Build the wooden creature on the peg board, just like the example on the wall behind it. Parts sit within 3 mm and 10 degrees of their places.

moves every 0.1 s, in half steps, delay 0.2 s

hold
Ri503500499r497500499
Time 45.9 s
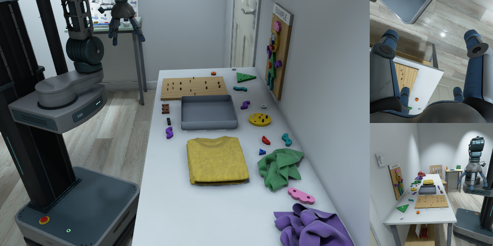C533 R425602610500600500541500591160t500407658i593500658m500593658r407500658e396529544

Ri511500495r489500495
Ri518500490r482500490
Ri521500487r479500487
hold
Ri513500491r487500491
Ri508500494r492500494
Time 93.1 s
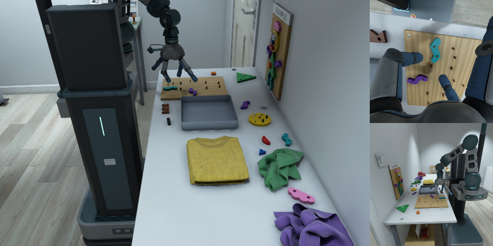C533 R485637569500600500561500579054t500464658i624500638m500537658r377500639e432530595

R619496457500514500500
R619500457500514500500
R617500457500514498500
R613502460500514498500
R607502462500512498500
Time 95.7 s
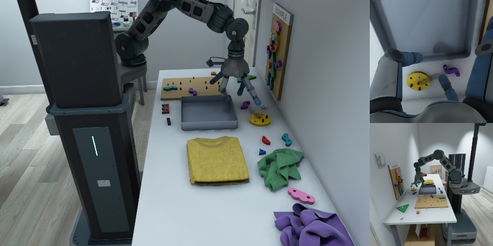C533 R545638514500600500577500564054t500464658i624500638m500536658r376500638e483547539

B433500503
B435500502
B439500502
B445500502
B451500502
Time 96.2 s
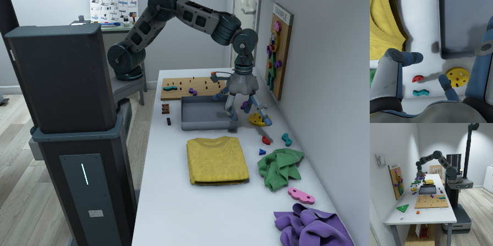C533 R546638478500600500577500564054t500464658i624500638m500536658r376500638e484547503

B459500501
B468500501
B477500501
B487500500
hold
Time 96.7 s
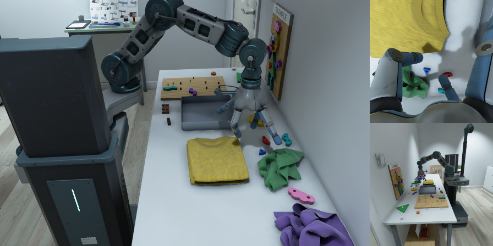C533 R548638453500600501576500565054t500464658i624500638m500536658r376500638e485547476

hold
B500500500
Rt500506501i492500507m500499502r508500507
Rt500524501i467500522m500502506r533500522
Rt500546495i437500530m500492509r563500530
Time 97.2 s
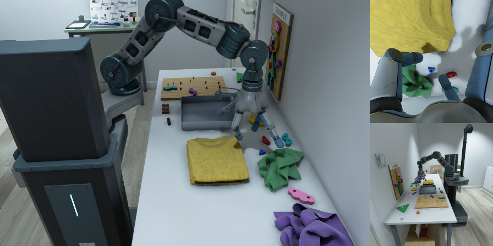C533 R548638451500600500576500565054t500464658i624500638m500536658r376500638e485547475

Rt500559482i416500524m500491508r584500524
Rt500543483i434500512m500489505r566500512
hold
Rt500507495m500498500
Rt500505496i488500498m500490497r511500498
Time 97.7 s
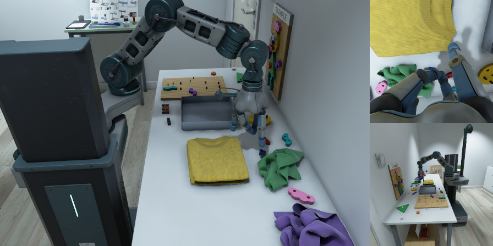C533 R548638451500600500576500565000t500521648i542500670m500532668r458500670e485547475

Rt500500499i484500490m500484488r516500490
Rt500486508i487500474m500487472r514500474
Rt500482509i492500460m500491461r507500463
Rt500480509i500500466m500493463r500500466
Rt500484507i503500477r497500476
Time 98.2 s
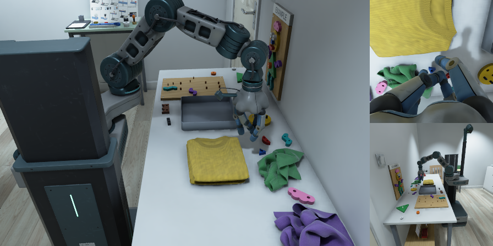C533 R548638451500600500576500565000t500521647i520500661m500529663r480500661e485547475

Ri501500489m500501491
Rt500497501i502500495m500500495r499500494
hold
R503490492500504500500i501500499
R508480479500510500500
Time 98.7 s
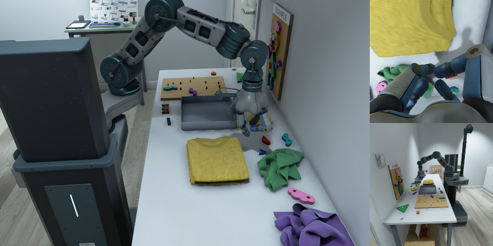C533 R548638451500600500576500565004t500499658i520500626m500523627r480500626e485547475

R520480454500520500500t500501500m500499499
R532486429500530500500
R540494410500542500500
R543498402500552500500
R545500400500560500500
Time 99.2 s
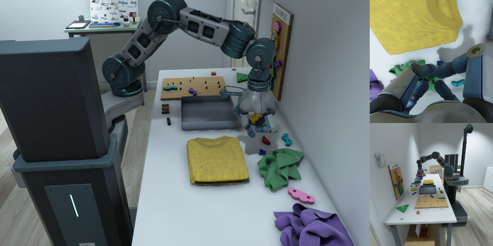C533 R552634442500600500584500554002t500500657i521500625m500521624r480500624e488548470

R545502400500562500500
R543502400500560500500
R543502400500560498500
R543504402500556498500
R542510408500548498500
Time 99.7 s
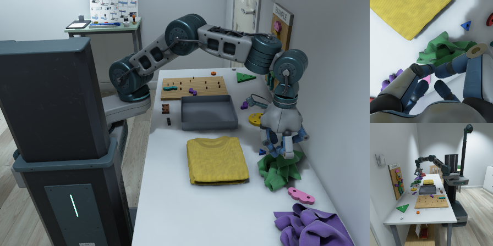C533 R563634416499600500600501505001t500500657i521500625m500521624r480500624e502558451

R533522425500538498500
R523534446500526498500
R513534471500516498500
R507526487
R502514498500502500500
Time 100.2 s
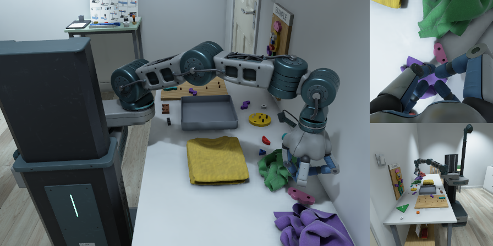C533 R573638395499600501594501465001t500500657i521500625m500521624r480500624e511571431

hold
hold
hold
R501502512
R502504524
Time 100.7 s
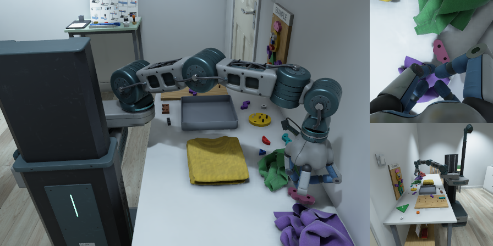C533 R573642393500600501592501462001t500500657i521500625m500521624r480500624e512574430

R505506534
R505510536
R505518532
R503526528
R502532518
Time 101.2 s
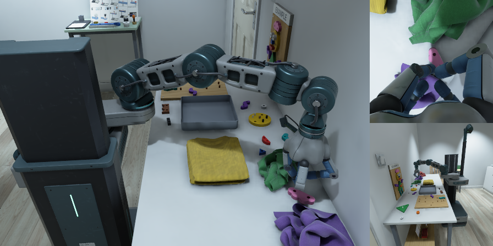C533 R574644400500600501593501462001t500500657i521500625m500521624r480500624e512573434

R501536508
R500532502e502518504
R500526500
R500514500
hold
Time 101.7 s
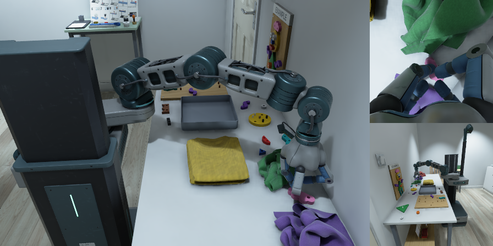C533 R575652403499600501592501462001t500500657i521500625m500521624r480500624e513575437

Rt500499501
hold
Rt500498501
hold
R500504500
R494506499
R484504495t500497502
R471504491500500500500
R463504487
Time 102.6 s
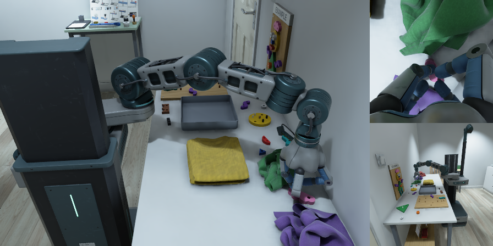C533 R574653403500600501593500462000t500502656i521500625m500521624r480500624e513576437

R459504488t500495503
R455504488
R453504488t500494503
R451504490t500494503
R451504494t500494503
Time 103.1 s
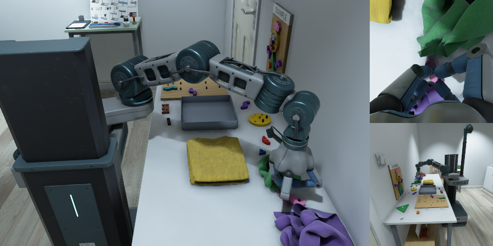C533 R566653400500600500593500462000t500502657i521500625m500521624r480500624e507571439

R449504497t500493503
R449504497
R450504499
R450504501t500494503
R450504502
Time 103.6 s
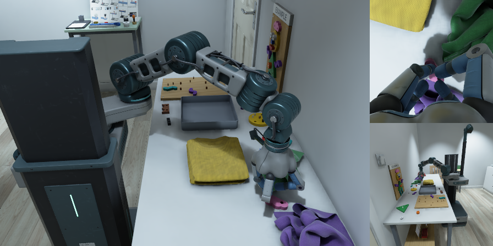C533 R554653398501600500593500462001t500500657i521500625m500521624r480500624e500565441

R450504504
R450504504
R450504504
R450504502
R450504502
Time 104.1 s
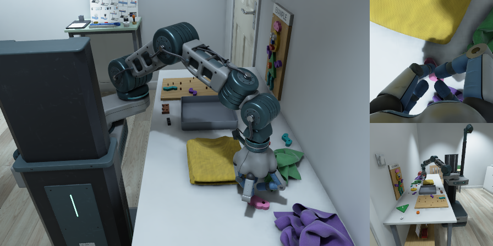C533 R541653399500600500593500462002t500500658i521500625m500521624r480500624e492560444

R452504498
R453504490t500496503
R454504484
R458504478
R461504469
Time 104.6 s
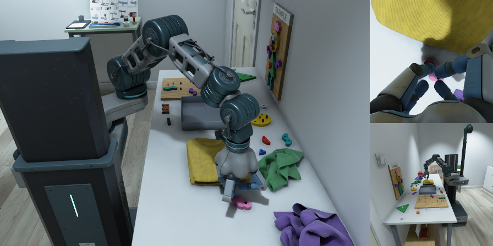C533 R530653398500600500593500462003t500499658i521500625m500521624r480500624e486555446

R465504463t500494503
R470504461
R474504458t500494502
R476506456t500494502
R480506460
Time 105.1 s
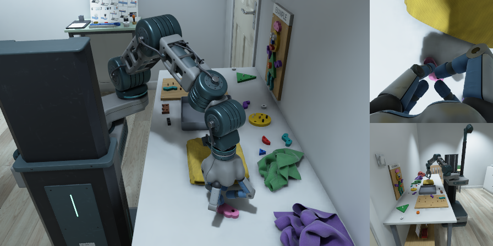C533 R521652391500600501593500462003t500499659i521500625m500521624r480500624e482554442

R485504467t500498501
R489504471t500499500
R490504475
R492504481t500500499
hold
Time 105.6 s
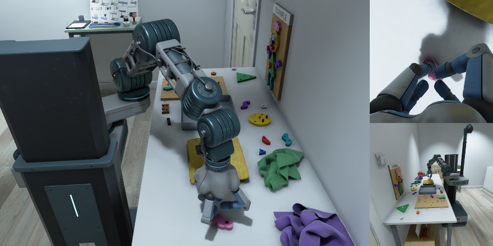C533 R516652382500600501593500462005t500497659i521500625m500521624r480500624e481556436

Rt500500501
Rt500500501
Rt500501500
hold
hold
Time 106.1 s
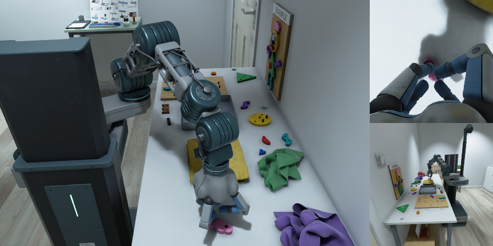C533 R515653379500600501593500462003t500499658i521500625m500521624r480500624e481556434

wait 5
R500482500t500499501
R500466500
R500462500
R500470500t500501499
R500484498t500501499
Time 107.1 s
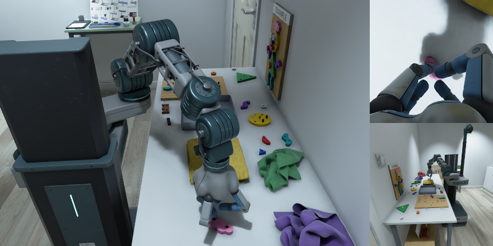C533 R515649379500600500593500462003t500499658i521500625m500521624r480500624e481555435

hold
R500500500
hold
hold
Rt500495502i503500505m500502504r496500505
Rt500473509i524500524m500515521r475500524
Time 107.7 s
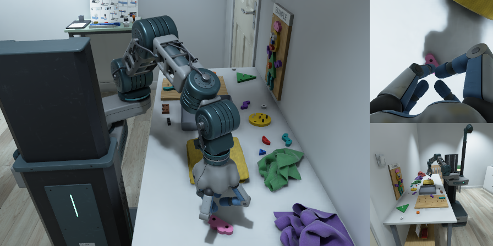C533 R515645379500600501593500462002t500500657i521500625m500521624r480500624e480553436

Rt500443510i561500532m500543534r439500533
Rt500425502i590500515m500560530r410500515
Rt500435493i576500500m500555516r424500500
Rt500461491i550500485m500535503r450500485
Rt500480493m500521498r479500487
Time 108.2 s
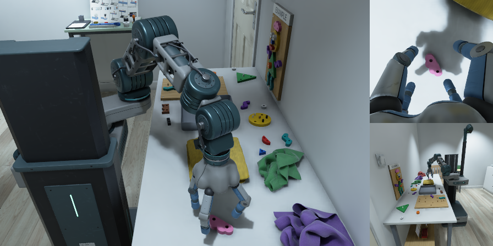C533 R515645379500600501593500462108t500437667i586500657m500564659r414500657e480553436

Ri511500491r488500490
Rt500495498i507500494
R500498500500502500500t500510499i506500495m500490499
R500494498500504500500
R504492496500506500500t500511499r499500499
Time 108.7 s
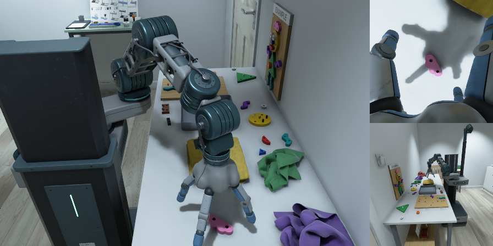C533 R515645379500600501593500462160t500407658i622500640m500593658r378500640e480553436

R505494493500508500500t500511499m500490499r499500499
R509496493500512500500t500512500m500489500
R511498491500516500500t500513500m500488500
R509502491500518500500t500513500m500488500
R507506491500518500500t500513500m500489500
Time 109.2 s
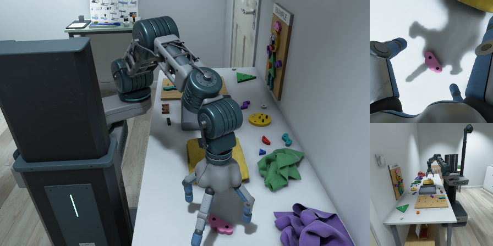C533 R517644378500600501589500455129t500427657i624500638m500575658r376500638e481554435

R507508493500516500500t500513500m500489500
R506512495500516500500t500506500m500488500
R504514496500514500500t500505500m500489500
R502512498500512500500t500503500m500496500r501500501
R502510500500508500500t500509499i498500502m500492499r504500503
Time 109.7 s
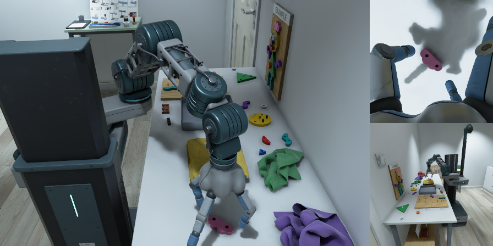C533 R519646376500600501580501440094t500444657i624500638m500557658r376500638e483556432

R500510500500506498500t500502500i499500500m500497500r501500500
R500508500t500505500i498500502m500490499r502500502
R500506500t500497501i501500499m500501500r497500498
R500504500
hold
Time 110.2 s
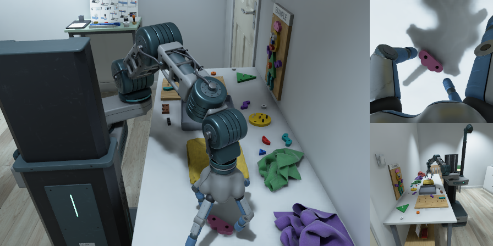C533 R519649376500600501577500437081t500450657i623500639m500550657r378500640e483557432

Rt500498500
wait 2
R500508502
R498516502
R498524502
R500524500
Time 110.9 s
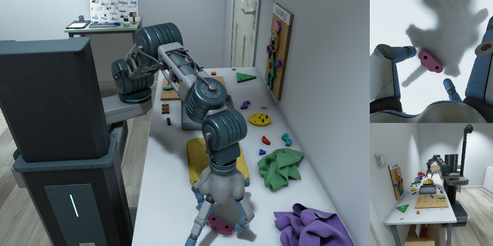C533 R519650376500600501577500437088t500446658i624500638m500553657r376500638e483557432

R500522500
R500516500
R500510500
hold
hold
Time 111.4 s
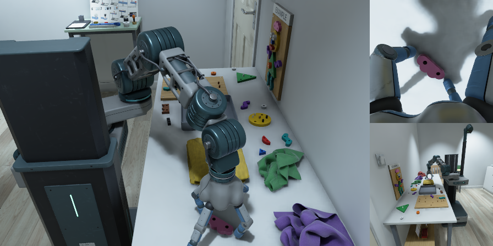C533 R519655376500600501577500437088t500446658i624500638m500553657r376500638e484559430

hold
Rt500505500m500495500
hold
Rt500505500
Rt500505500m500495500
Rt500505500m500495500
Rt500505500m500495500
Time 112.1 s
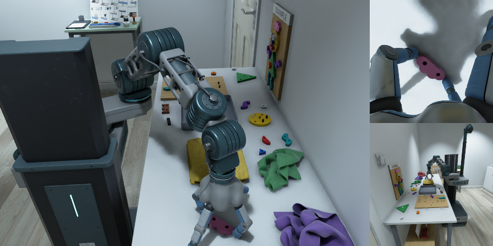C533 R519656376500600501577500437079t500451658i624500638m500549657r376500638e484559430

Rt500501500m500499500
Rt500503499i499500500m500495499r501500501
Rt500506498i496500503m500490498r504500504
Rt500508498i493500506m500488497r507500506
R500490500i493500505m500488497r507500506
R500472500i493500505r507500506
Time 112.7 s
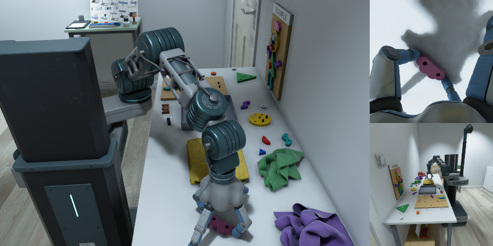C533 R519656376500600501577500437072t500455657i622500640m500546657r378500640e484559430

R501452510498494500500i493500505r507500505
R503434528500488500500i493500505r507500505
R505432556500482502500i493500505r507500505
R506444586500478502500i493500505r507500505
R510462610500474500500i493500504r507500505
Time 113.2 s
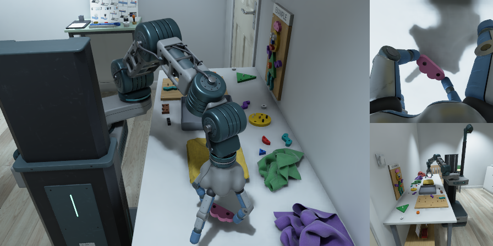C533 R519645380500600500581500441071t500456657i611500648m500546657r388500648e482555434

R509478622500470500500i493500504r504500502
R511492623500466502500i492500504r500500499
R511498627502464502500r497500498
R511498627502462500500i495500503
R509498626502460500500
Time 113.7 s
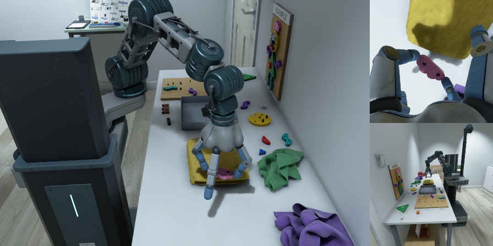C533 R522638409500600500594500465071t500456657i601500654m500546657r394500652e477545455

R511500625500460500500
R511500625500458502500
R511498625500456500500
R511498623502456500500
R509500624502454500500
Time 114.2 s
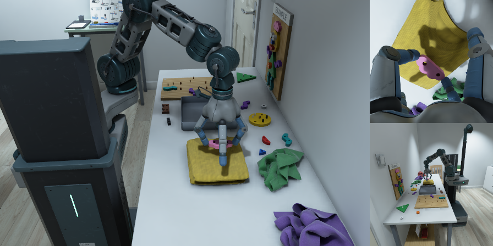C533 R525638442500600500600500501071t500456657i598500656m500546657r392500651e470540474

R509500624500454502500
R511500625500454500500
R511498623502454500500e486510549
R511498623502454500500e490508547
R509500624500454500500e498506546
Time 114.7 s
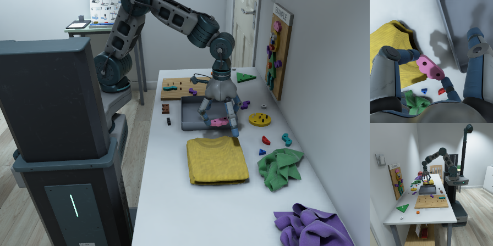C533 R527637475500600500591500542071t500456657i598500656m500546657r392500651e466538489

R513500623500454500500e500508546
R511500623502454500500
R509500624502454500500
R511500623502456500500
R511500625502458500500
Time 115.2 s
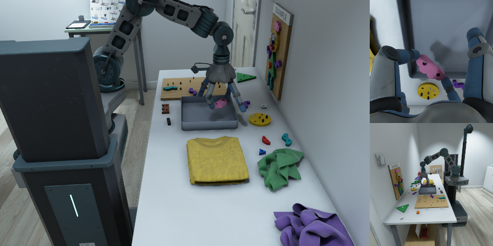C533 R530637508500600500565500576071t500456657i598500656m500546657r391500651e465541501

R511498625500460498500
R511498625500460498500
R511500625502462500500
R511500625502464500500
R511500627502466500500
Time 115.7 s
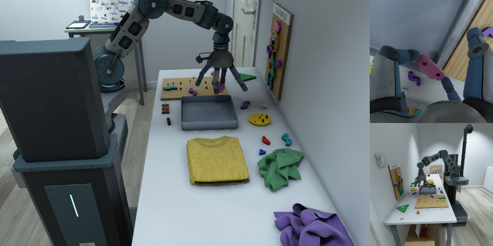C533 R533637544499600500529500596071t500456657i598500656m500546657r391500651e471548518

R509506624502470498500
R510514616502474498500
R509526596502478500500
R508540568502484500500
R505542538502490500500
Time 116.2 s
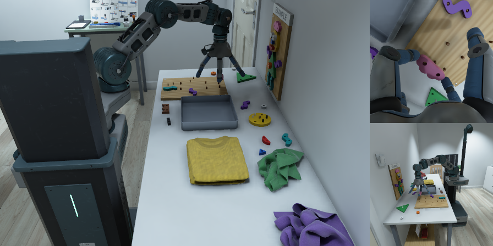C533 R536639573500600500505500600071t500456657i598500656m500546657r391500651e477559530

R503534516
R502522504
hold
hold
hold
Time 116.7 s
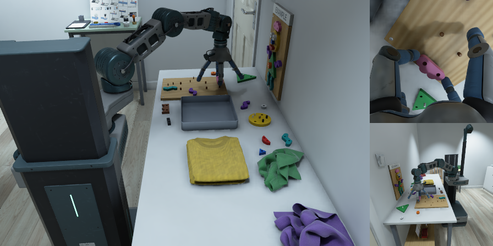C533 R536647580499600500499500600071t500456657i598500656m500546657r391500651e482568535

hold
R500502498
R502506496
R502508496
R502510498
R500512500
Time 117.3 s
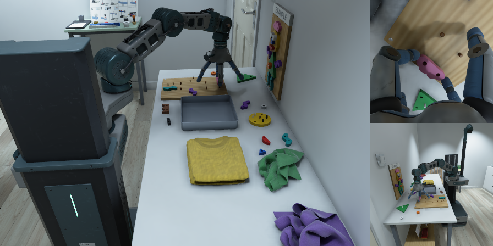C533 R537648580500600501499499600071t500456657i598500656m500546657r391500651e482568535

R500512500
R500512500
R500510500
R500510500
hold
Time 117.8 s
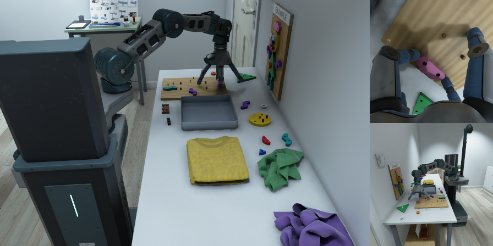C533 R537651579499600501499499600071t500456657i598500656m500546657r391500651e482569535

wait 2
Rt500505499m500492498
Rt500501500m500498500
Rt500499500m500501500
Rt500496500m500503500
Rt500494500i502500499m500505500r499500499
Rt500485500i514500492m500514500r492500494
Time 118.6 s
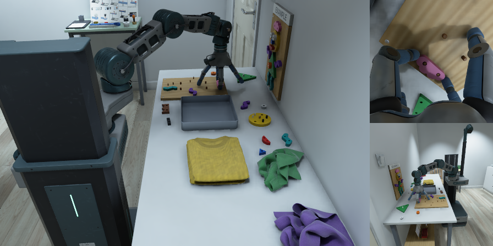C533 R537652579500600501499499600074t500454657i598500656m500547657r391500651e482570535

Rt500488500i515500491m500511500r493500495
Rt500492500i515500491m500508500r494500495
Ri514500490r494500495
Ri512500490r493500494
R500496500i509500492r492500493
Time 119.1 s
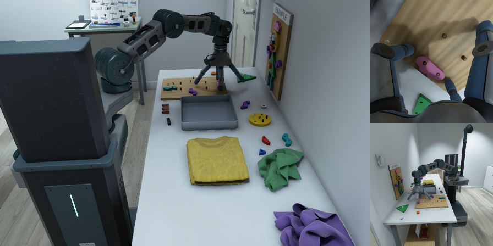C533 R537652579500600501499499600099t500441657i613500647m500559657r385500646e482570535

R500480498500502500500
R501460494500504500500
R508444479498514500500e493480489
R520442456498524500500e496476478
R532452427500536500500i501500500
